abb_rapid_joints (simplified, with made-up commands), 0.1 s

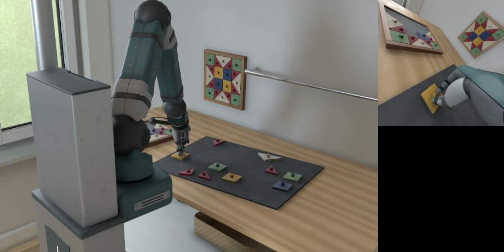R joints -32 30 127 -14 0, 467 271 33, 0 0 -100, 85 53 0, 1, tips 15 34 125, 16 56 126, 6 44 70. Torso joints 572. Base. Camera -555 -965 710, 61 71 -34, 76 -65 0
MoveAbsJ [-31.9,29.6,127.2,-13.9,0.0], v10, fine, tool0;
g_MoveTo 1.2;
Set_thumb [15.2,33.7,124.6];
Set_index [16.3,56.0,125.8];
Set_middle [6.4,43.8,70.0];
Set_torso [572.3];
Set_base [0.0,0.0,0.0];

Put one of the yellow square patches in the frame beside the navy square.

MoveAbsJ [-33.4,27.4,125.0,-9.1,1.9], v200, fine, tool0;
g_MoveTo 0.0;
Set_thumb [15.1,38.7,123.4];
Set_index [17.1,50.6,124.2];
Set_middle [6.3,43.7,68.7];
